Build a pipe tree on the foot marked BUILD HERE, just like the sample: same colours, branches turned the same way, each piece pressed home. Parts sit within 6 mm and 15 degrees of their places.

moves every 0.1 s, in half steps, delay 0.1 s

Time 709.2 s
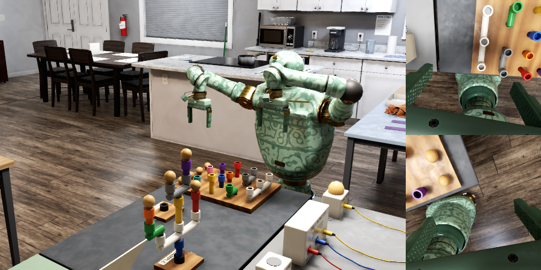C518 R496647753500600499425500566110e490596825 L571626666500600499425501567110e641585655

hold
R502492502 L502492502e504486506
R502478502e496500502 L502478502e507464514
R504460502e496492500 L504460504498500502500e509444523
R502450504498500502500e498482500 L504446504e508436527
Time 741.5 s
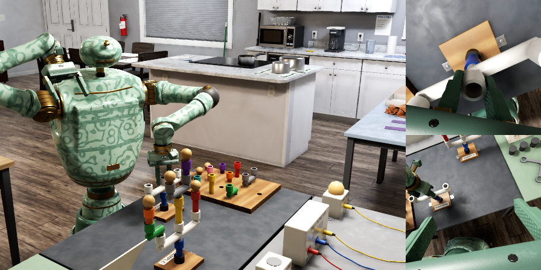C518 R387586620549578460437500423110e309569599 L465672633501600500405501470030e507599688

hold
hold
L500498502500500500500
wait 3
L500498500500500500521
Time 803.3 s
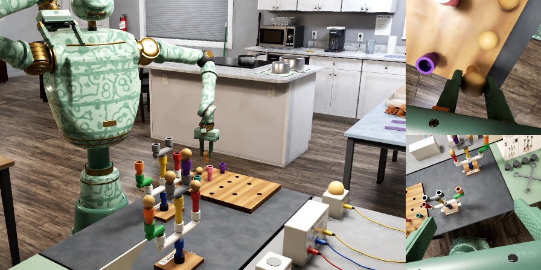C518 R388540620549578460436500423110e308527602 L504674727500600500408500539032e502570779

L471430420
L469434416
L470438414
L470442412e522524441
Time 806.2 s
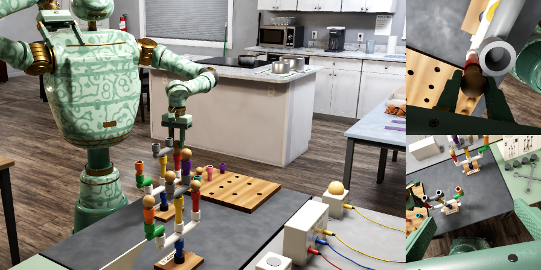C518 R388540620549578460436500423110e308527602 L477641652500600500408500539032e506584717

hold
L498510500
L500522500
L500530502
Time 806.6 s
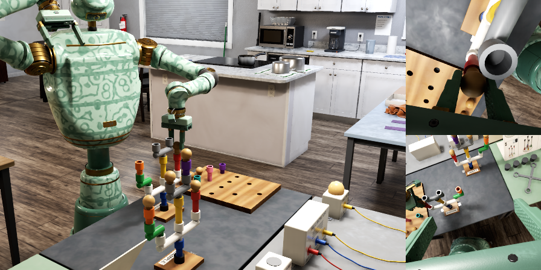C518 R388540620549578460436500423110e308527602 L477643652500600500408500539032e506585717

L500534502
L500534502
L500538502
L500534500
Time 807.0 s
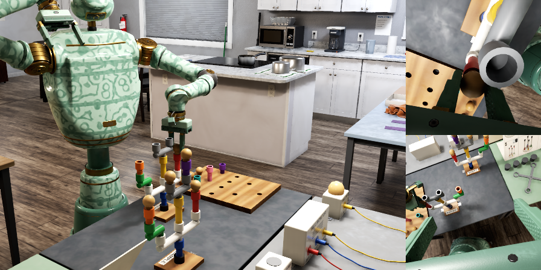C518 R387540621549578460436500423110e308527602 L477646652500600499408501539032e505586718

R502500496
hold
hold
L500512502502500502500
L498502502
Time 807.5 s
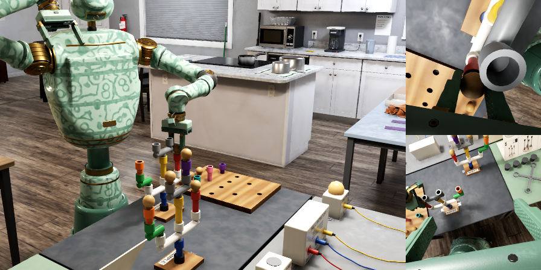C518 R387540621549578460436500423110e308527602 L477646652501600500408501539032e505587718

L500498500
L500494502
hold
hold
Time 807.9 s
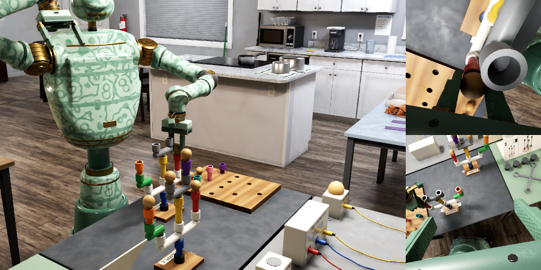C518 R388540620548578460436500423110e308527602 L477646651500600500408500539032e505587718

hold
L500498502500500500500
hold
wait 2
L500500500500500500500
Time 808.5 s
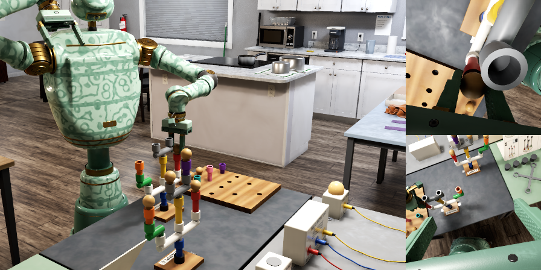C518 R388540620549578460436500423110e308527602 L477646652500600500408500539032e505587718

hold
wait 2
L500500502500500500522
hold
hold
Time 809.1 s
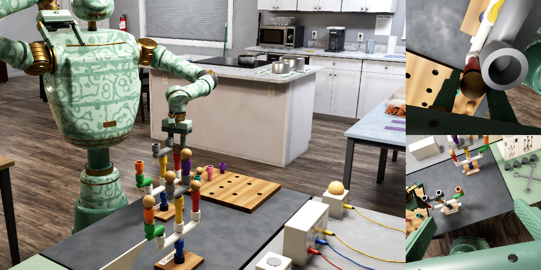C518 R388540620549578460436500423110e308527602 L477646652500600500408500539053e505587718

hold
L500496502
L501482508
L507476522
L517498553
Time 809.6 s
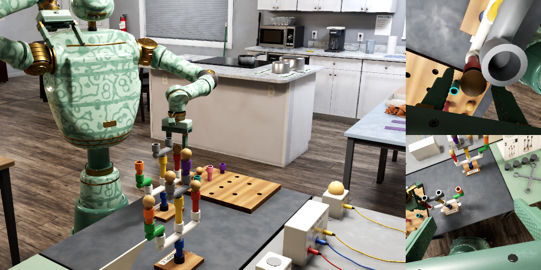C518 R388540620549578460436500423110e308527602 L477645652500600500408500539054e506586719

L525530582
L530550598
L530554600
L530556600
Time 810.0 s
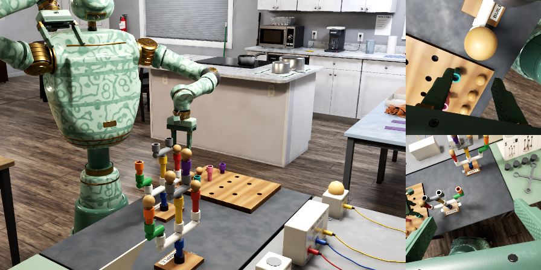C518 R388540620549578460436500423110e308527602 L481649667500600500408500539054e509586734

L530558598
L530558598
L530558598
L530560598
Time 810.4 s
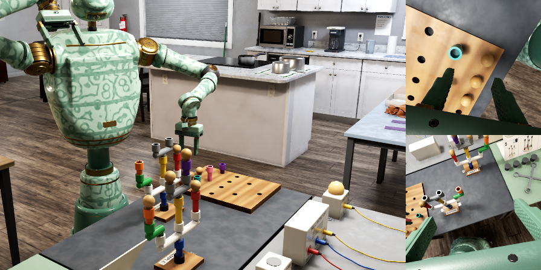C518 R388540620549578460436500423110e308527602 L487661688499600500408500539054e508586754

L530562598
L530562596
L528560592
L521554578
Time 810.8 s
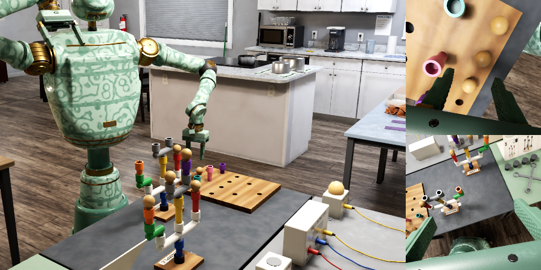C518 R388540620549578460436500423110e308527602 L494674708499600500408499539054e505581769

L516542557
L510522529500500498500
hold
hold
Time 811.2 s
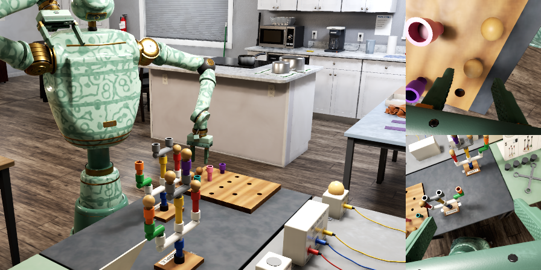C518 R388540620549578460436500423110e308527602 L497683720500600500408500539054e503580774

L498500500
L498506500
L498528502
L498550502
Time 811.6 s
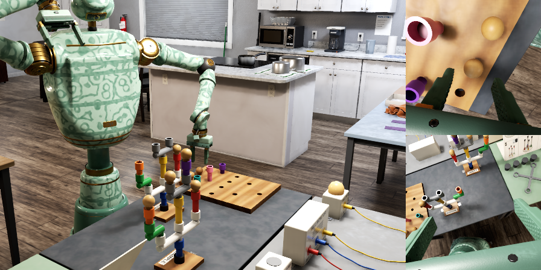C518 R388540620549578460436500423110e308527602 L497683720500600500408500539054e503580773

L498560502
L500552500
L500530500
L500510500
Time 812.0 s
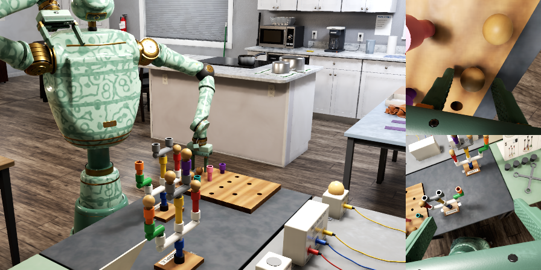C518 R388540620549578460436500423110e308527602 L497695721500600500408500539054e502587770

hold
L498498500500500500460
L500498500500500500460
L500498500500500500464
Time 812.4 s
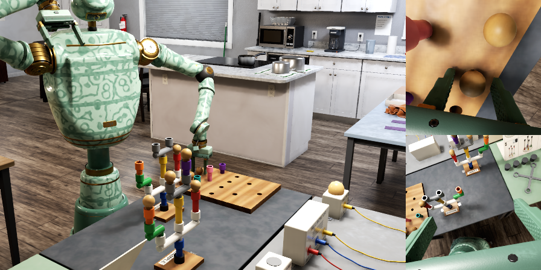C518 R388540620549578460436500423110e308527602 L497696721500600500408500539036e502588769

hold
L500492500
L500466500
L500438496
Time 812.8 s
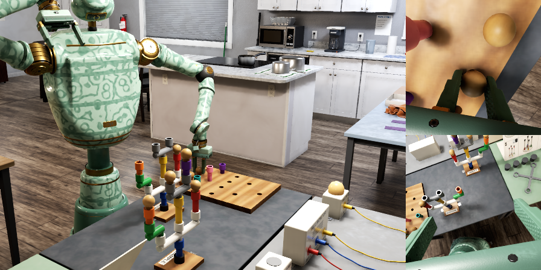C518 R388540620549578460436500423110e308527602 L497695721500600500408500539032e502588770

L495414484
L486402469
L479400455
L476404442
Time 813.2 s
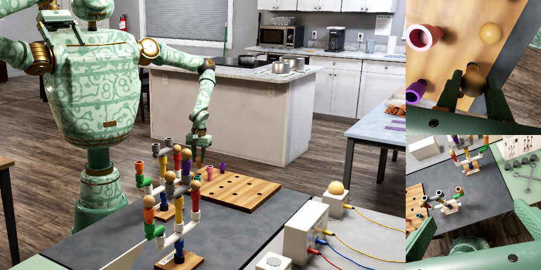C518 R388540620549578460436500423110e308527602 L496679717500600500408500539032e503579773

L472410436
L470416432
L469418428
L467420424e520510437
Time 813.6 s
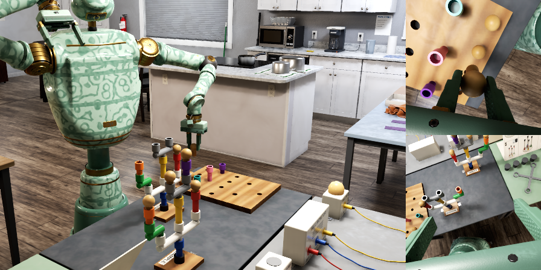C518 R388540620548578460436500423110e308527602 L490660705500600500408500539032e505577770

L465424422
L465426420
L463428419
L463430417
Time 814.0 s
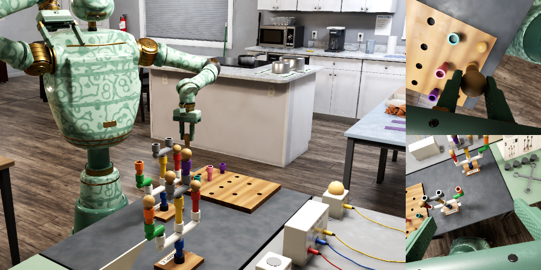C518 R388540620548578460436500423110e308527602 L484644689500600500408500539032e509580755

L463434415
L463436415500500502500
L461438415
L462440413
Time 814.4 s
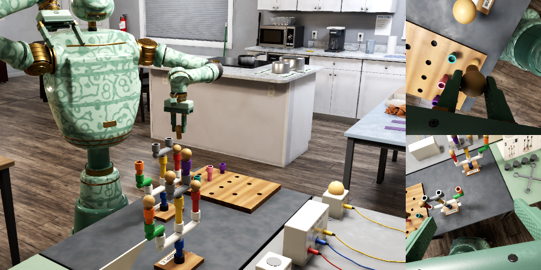C518 R388540620548578460436500423110e308527602 L475629669500600500408500539032e511576729

L460444411
L460446409
L460450409
L458454407
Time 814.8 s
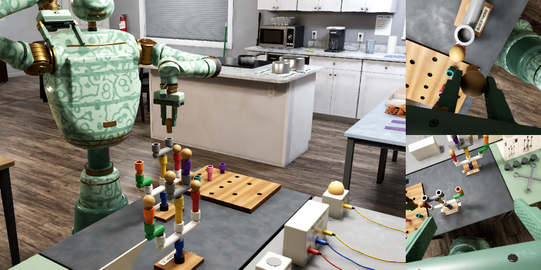C518 R388540620548578460436500423110e308527602 L468618653500600501408499539032e508570712

L456460405e452478411
L456466403e442482410
L456476401e435488416
L456488399e429494421
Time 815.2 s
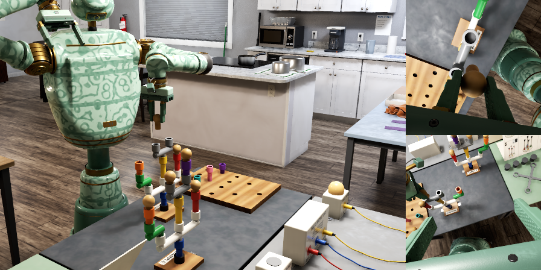C518 R388540620548578460436500423110e308527602 L460610633500600501408499539032e498564693

L458508401498500500500e421508425
L460532407
L467562424
L477584446
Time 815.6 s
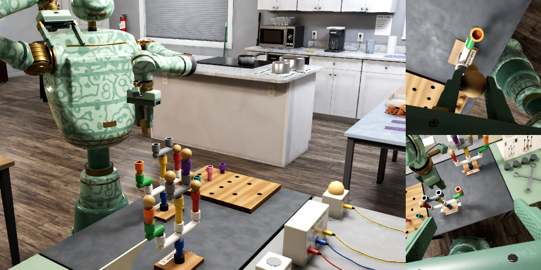C518 R387540620548578460436500423110e308527602 L451611612500600501408499539032e481565676

L488584471
L497568488
L500540498
hold
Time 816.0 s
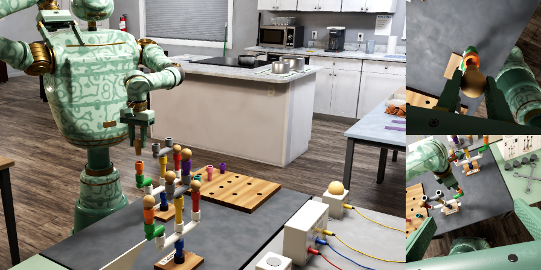C518 R388540620548578460436500423110e308527602 L447626604500600501408500539032e472574672

L502502502
hold
hold
L500500500500500502500
L502506500500500506500
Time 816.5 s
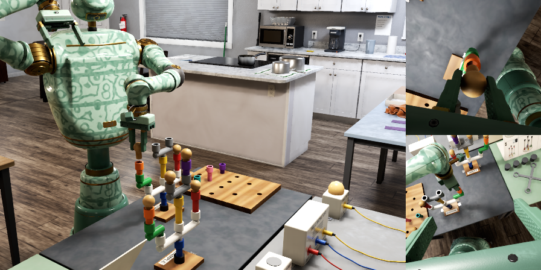C518 R388540620549578460436500423110e308527602 L447628604500600500408500539032e472575672

L502512498499500508500
L502514498500500506500
L500514500
L500514502
